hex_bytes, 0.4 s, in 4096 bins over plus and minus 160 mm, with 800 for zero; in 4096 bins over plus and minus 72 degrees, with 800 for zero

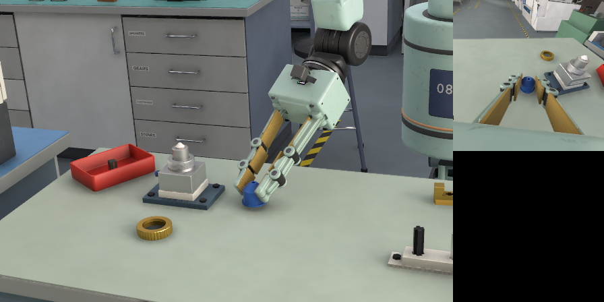R 16 568 1224, -55 57 -61, -75 0 67, 37. Camera 608, -2 38 92, 100 6 0

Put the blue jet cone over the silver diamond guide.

AC98266227FE8177FED1F
